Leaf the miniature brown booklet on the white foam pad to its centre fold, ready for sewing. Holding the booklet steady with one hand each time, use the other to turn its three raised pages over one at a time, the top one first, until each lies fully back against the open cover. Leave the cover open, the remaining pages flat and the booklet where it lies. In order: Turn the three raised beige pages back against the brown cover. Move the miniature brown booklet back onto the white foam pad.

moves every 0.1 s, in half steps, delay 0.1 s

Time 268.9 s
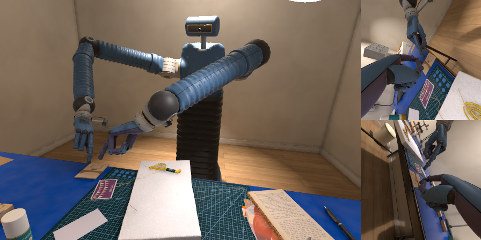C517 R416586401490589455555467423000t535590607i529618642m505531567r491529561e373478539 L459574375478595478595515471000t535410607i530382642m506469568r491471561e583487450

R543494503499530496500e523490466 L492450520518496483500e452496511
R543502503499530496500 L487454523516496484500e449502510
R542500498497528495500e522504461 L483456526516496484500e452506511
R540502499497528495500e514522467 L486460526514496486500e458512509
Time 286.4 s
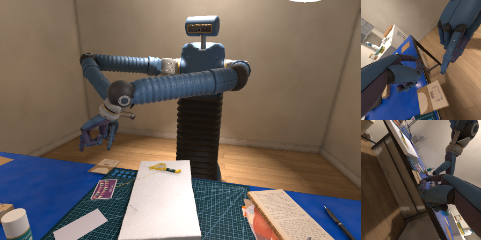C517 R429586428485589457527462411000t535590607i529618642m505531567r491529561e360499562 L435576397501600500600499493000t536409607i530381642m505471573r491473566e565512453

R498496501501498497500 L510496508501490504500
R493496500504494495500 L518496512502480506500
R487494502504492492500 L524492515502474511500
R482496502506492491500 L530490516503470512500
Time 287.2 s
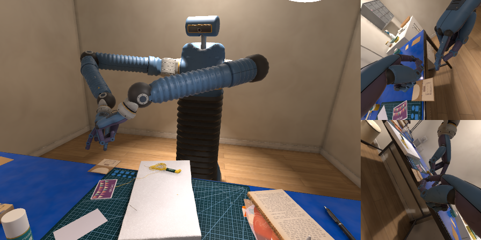C517 R424586429496592462531465412000t535590607i529618642m505531567r491529561e359496566 L443576402488599502597511524000t534410607i530381642m505469567r491471561e584497449

R482502498503494493500e501494494 L537490502502482506500e476398526
R481502493504496495500e504484485 L538496503502480506500e479418526
R482502483503494493500e509476474 L548494504504474509500e477410534
R481508479504492492500 L559496506505470511500
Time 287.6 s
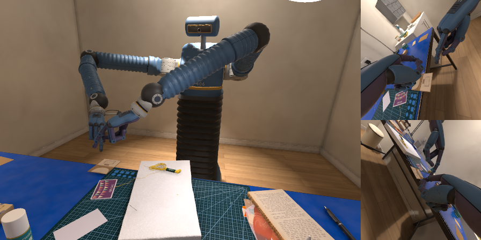C517 R419587427502593464533465412000t535590607i529618642m505531567r491529561e359494566 L450574403482598501591516538000t534410607i530381642m505469567r491471561e581469455

R487510473506490491500 L562504507503468512500
R493510468506490491500 L559514506503466512500
R497510471506492491500 L549522506505466511500e487480513
R501506473505492489500 L539528508504468509500e501510494
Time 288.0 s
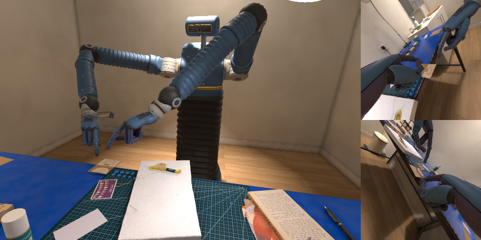C517 R417590422511594468536466413000t535590607i529618642m505531567r491529561e363486557 L462576403473596499577523559000t534410607i530381642m505469567r491471561e578451462

R504502473503492491500e523492451 L530536509504468509500e501524487
R505500475504492492500e515508461 L517538511503466512500e489530488
R503506483506492491500e513514462 L504538514503466512500e484538487
R504504485506492491500e516510463 L497536514503470512500e486546483
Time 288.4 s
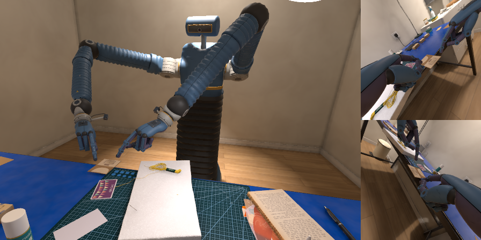C517 R417592416519594472539467414000t535590607i529618642m505531567r491529561e368482548 L468583405466594494559526577000t534410607i530381642m505469567r491471561e580453461

R504502485504494492500e513512469 L495532511503478508500e491546482
R508498487502496496500e509514474 L496524505501486504500e492544484
R506496491 L498518501499494503500e494536487
R504496495 L498514501e498536487
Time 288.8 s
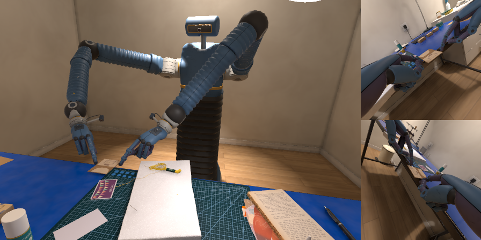C517 R418594413525594477542468415000t535590607i529618642m505531567r491529561e370483542 L466591406461592490543528586000t534410607i530381642m505469567r491471561e580461458

R503496498 L498506501e506532487
R504498499 L501502502e507528488
Le500520493
L501498502
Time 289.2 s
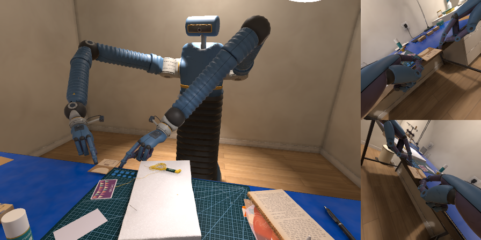C517 R419594412525594477542468415000t535590607i529618642m505531567r491529561e371483541 L466593406461591489542528586000t534410607i530382642m505469567r491471561e582465456

hold
hold
R504494502 L498496504i499500500e495514496
R508494502 L494494506e497518495
